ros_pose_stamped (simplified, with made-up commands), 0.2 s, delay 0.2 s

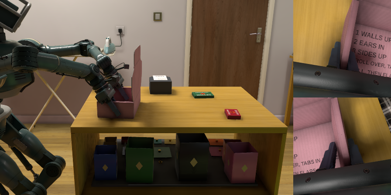R 595 -130 27, 55 -1 -84, -2 -100 -1, 26. L 596 103 25, 53 0 -85, -1 -100 -1, 9. Base. Camera 830 -1386 483, -8 95 -29, 100 9 0
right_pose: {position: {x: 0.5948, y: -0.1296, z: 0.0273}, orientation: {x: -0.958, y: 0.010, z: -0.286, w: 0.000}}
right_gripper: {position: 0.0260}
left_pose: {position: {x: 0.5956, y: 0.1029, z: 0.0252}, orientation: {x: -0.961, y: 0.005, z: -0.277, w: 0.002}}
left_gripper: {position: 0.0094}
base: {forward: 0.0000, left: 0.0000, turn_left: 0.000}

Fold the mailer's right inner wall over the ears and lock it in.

right_pose: {position: {x: 0.5967, y: -0.1360, z: 0.0205}, orientation: {x: -0.958, y: 0.008, z: -0.286, w: -0.006}}
right_gripper: {position: 0.0115}
left_pose: {position: {x: 0.5958, y: 0.1036, z: 0.0097}, orientation: {x: -0.960, y: 0.004, z: -0.281, w: 0.004}}
left_gripper: {position: 0.0072}
base: {forward: 0.0000, left: 0.0001, turn_left: 0.000}
